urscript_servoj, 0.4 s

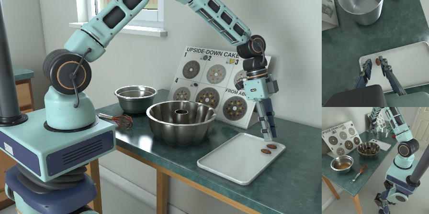R joints 19 43 -19 89 -7 39 63, 499 -386 74, 0 -35 -94, -100 -1 1, 28. Torso joints 380. Base. Camera -386 -697 473, 71 62 -34, 66 -75 0
servoj([0.3276, 0.7542, -0.3260, 1.5570, -0.1291, 0.6772, 1.1066])
rq_move(203)
set_torso([0.380])
set_base([0.000, 0.000, 0.0000])

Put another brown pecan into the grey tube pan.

servoj([0.3226, 0.7648, -0.3309, 1.5678, -0.1266, 0.6577, 1.1200])
set_base([0.000, 0.000, 0.0004])
